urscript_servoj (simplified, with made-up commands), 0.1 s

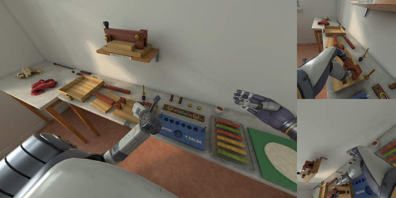R joints 19 30 5 130 -119 68 -89, 521 -162 368, 26 96 -10, 92 -27 -27, 96, tips 15 -12 123, 21 106 124, 4 106 125, -13 107 122, -28 104 102. L joints 4 10 -29 132 -50 -105 110, 472 230 165, 74 4 -68, -1 -100 -8, 34, tips 14 -22 124, 24 -71 125, 6 -71 126, -10 -43 56, -22 -42 51. Torso joints 782. Base. Head 26 46. Camera 123 35 635, 63 30 -71, 43 -90 0
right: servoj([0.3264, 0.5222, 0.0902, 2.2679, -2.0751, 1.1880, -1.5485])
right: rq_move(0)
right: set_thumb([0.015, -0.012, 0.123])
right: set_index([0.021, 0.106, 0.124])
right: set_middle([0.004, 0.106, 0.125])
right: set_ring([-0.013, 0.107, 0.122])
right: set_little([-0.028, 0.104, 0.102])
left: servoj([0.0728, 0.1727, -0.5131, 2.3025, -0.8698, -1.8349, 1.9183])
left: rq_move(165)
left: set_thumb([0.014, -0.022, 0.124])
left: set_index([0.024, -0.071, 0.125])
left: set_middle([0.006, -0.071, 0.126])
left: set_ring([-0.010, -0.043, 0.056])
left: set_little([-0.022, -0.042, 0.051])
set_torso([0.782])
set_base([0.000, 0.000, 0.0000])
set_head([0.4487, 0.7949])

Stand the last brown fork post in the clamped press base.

right: servoj([0.3273, 0.5218, 0.0892, 2.2681, -2.0761, 1.1885, -1.5475])
left: servoj([0.0387, 0.1443, -0.5092, 2.2685, -0.8753, -1.8124, 2.0087])
left: rq_move(205)
left: set_thumb([0.018, -0.058, 0.111])
left: set_index([0.021, -0.053, 0.120])
left: set_middle([0.005, -0.053, 0.119])
left: set_ring([-0.011, -0.043, 0.056])
left: set_little([-0.021, -0.041, 0.052])
set_base([0.000, 0.000, -0.0002])
